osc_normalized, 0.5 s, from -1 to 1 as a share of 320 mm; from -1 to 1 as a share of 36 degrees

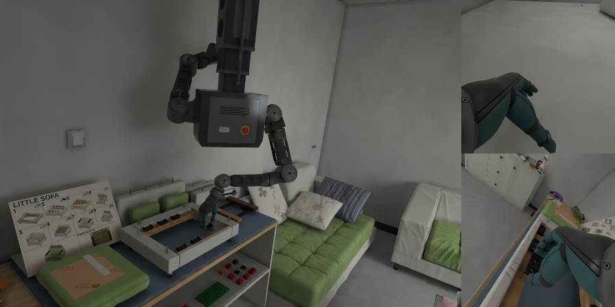R -167 111 159, -1 0 -100, -56 83 0, 40, tips 15 20 124, 23 75 125, 6 75 125, -10 43 56. L 530 -138 911, 67 51 -54, -71 65 -27, 96, tips 15 12 123, 21 -106 124, 4 -106 125, -13 -107 122. Base. Camera -1442 463 864, 92 -31 -25, -30 -95 9

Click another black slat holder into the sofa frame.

[0.000, -0.004, -0.016, 0.000, 0.000, 0.008, 0.48, 0.000, 0.000, 0.000, 0.000, 0.000, 0.000, 0.000, 0.000, 0.000, 0.000, 0.000, 0.000, 0.000, 0.000, 0.000, 0.000, 0.000, 0.000, -1.00, 0.000, 0.000, 0.000, 0.000, 0.000, 0.000, 0.000, 0.000, 0.000, 0.000, 0.000, 0.000, 0.000, 0.000, 0.000]
